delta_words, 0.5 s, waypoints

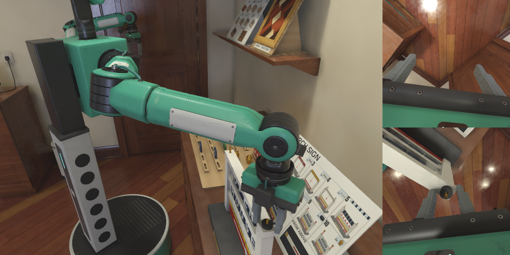R 143 429 395, -1 100 0, 79 0 -62, 38. L -377 271 1684, 0 100 0, -67 0 74, 110. Base. Camera 705, -2 44 90, 100 5 0

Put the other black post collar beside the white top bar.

R right 6 up 28 away 11 tipaway 0 L left 1 away 1 tipaway 0 B500501500
